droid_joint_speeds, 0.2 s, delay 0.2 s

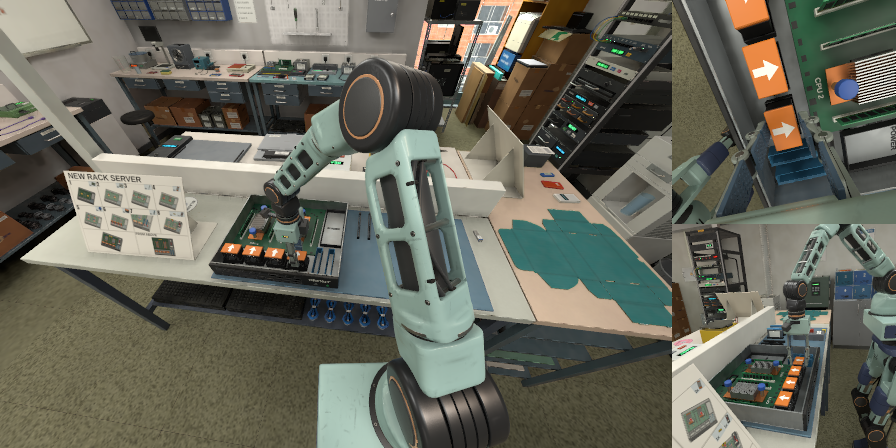R joints -12 39 26 105 -25 42 -30, 442 257 74, 0 0 -100, 99 -15 0, 46. Torso joints 441. Base. Head -1 47. Camera 0 133 697, 68 -1 -73, -2 -100 0

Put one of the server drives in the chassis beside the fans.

[0.10, -0.15, 0.08, 0.00, 0.09, 0.15, -0.10, 0.67, 0.000, 0.000, 0.000, 0.00, 0.00, 0.00]
